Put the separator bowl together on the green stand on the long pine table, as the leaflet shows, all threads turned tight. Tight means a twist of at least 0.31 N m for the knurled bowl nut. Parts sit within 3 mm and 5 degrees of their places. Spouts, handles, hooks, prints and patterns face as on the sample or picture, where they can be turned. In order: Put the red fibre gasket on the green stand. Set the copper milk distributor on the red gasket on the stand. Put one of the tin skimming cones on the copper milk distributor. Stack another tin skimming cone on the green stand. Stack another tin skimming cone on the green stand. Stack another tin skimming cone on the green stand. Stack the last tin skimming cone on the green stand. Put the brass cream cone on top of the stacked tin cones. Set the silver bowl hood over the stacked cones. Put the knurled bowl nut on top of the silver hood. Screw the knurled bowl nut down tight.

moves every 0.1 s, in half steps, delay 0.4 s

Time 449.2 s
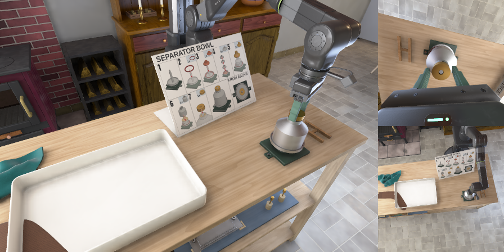C540 R581609389500600500439500421056e554520473

R499498502500392500500
R499498502500392500500
R499498502500390500500
R499498502501390498500
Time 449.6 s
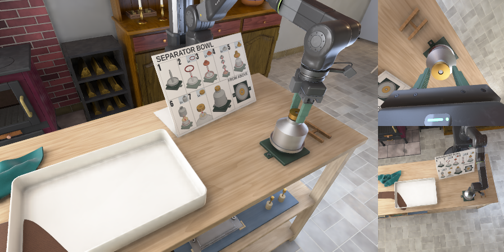C540 R581609389500600500513500401056e554520473

R499498504501392498500
R498498501500392500500
R499498502500390500500
R499500502500390500500
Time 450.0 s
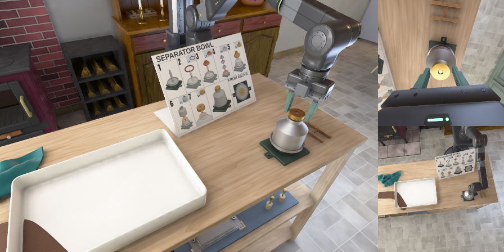C540 R581609389500600500582500442056e554520473

R499498502500390500500
R499498502500390500500
R499498502501392498500
R499498502501392498500
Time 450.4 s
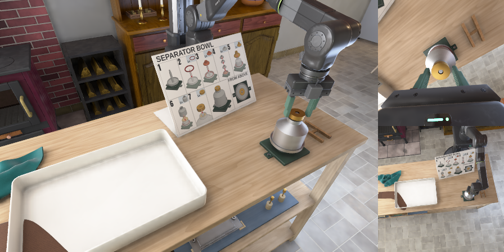C540 R581609389500600500598500521056e554520473

R498498501498390499500
R499498502498390499500
R499498504500392500500
R499500504500392500500
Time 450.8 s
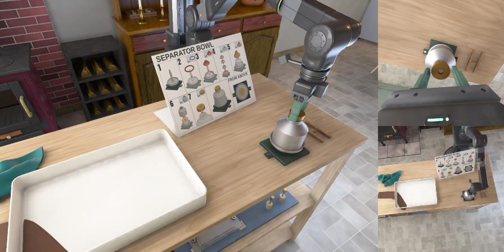C540 R581609389500600501550499586056e554521473

R499500502500390500500
R499498502500390500500
R499498502500392500500
R499498502500392500500
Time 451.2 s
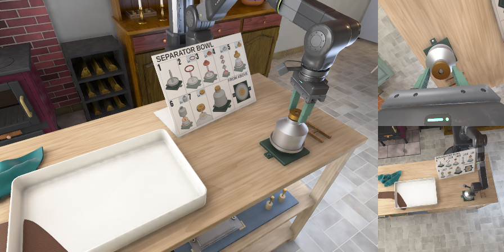C540 R581609390500600500470500595056e554520473

R499498502500390500500
R498498501501394498482
R498498501499414498500
R499498502498440499500
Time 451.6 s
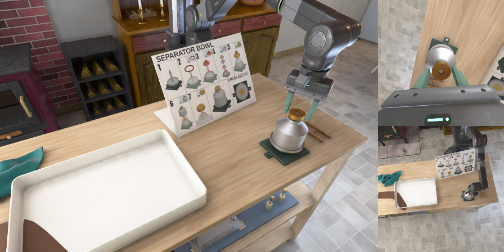C540 R581609390500600501409499542056e554521473

R499498502500468500500
hold
hold
hold
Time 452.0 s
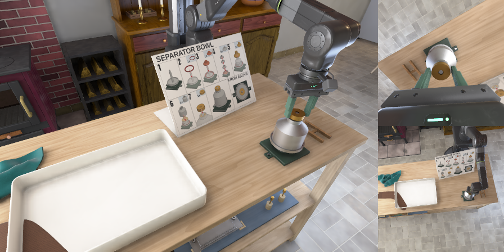C540 R581609389500600500402500479044e554520473

R499498502500500500490
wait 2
R499498504500524500500
R499498504500550500500
R499498502500576500500
R499498502500598500500
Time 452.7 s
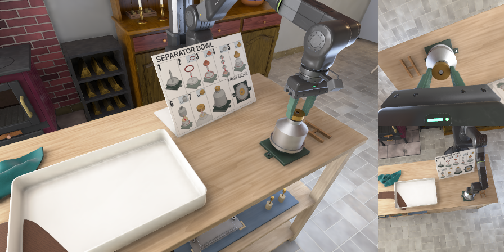C540 R581609389500600500403500475044e554520473

R499498502500606500500
R499498502500608500500
R499498502500610500500
R501498502500610500500
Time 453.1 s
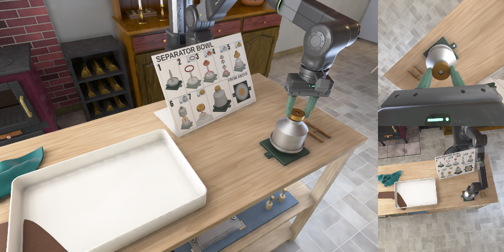C540 R580609389500600500404500529044e554520473

R501498502502610501500
R501498502502610501500
R501498502502608501500
R501498502500608500500
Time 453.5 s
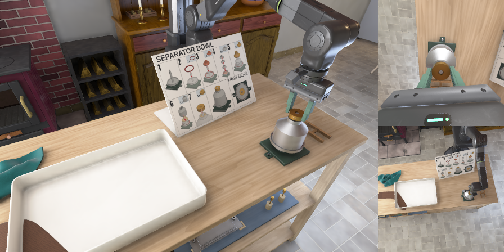C540 R580609390500600500456500590044e554520473

R501498502502610501500
R502498501502610501500
R500498500500610500500
R500498500500610500500
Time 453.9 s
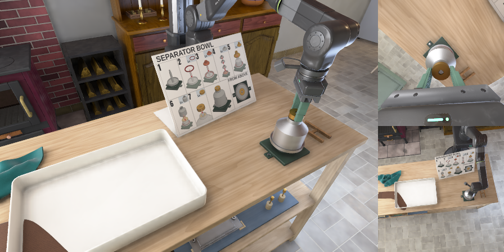C540 R580609390500600500537500593044e554520474

R500498500500610500500
R500498500500608500500
R500498500500608500500
R500498500500610500500
